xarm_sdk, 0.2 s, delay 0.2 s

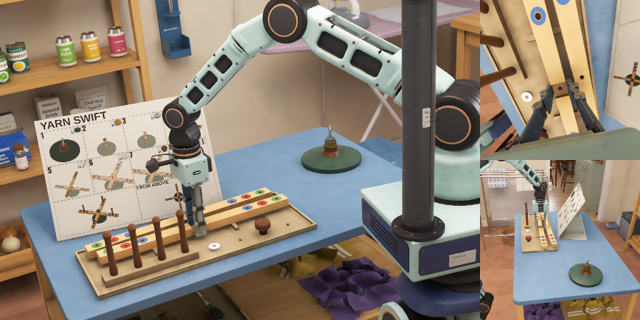R 434 441 856, 0 0 -100, 98 20 0, 32. Camera -1073 648 1677, 89 -19 -40, -25 -96 -9
arm.set_servo_cartesian([433.5, 440.8, 855.8, 179.8, -0.1, 101.5])
arm.set_gripper_position(195)

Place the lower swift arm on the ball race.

arm.set_servo_cartesian([433.5, 440.8, 862.4, 179.8, -0.1, 101.5])
arm.set_gripper_position(6)
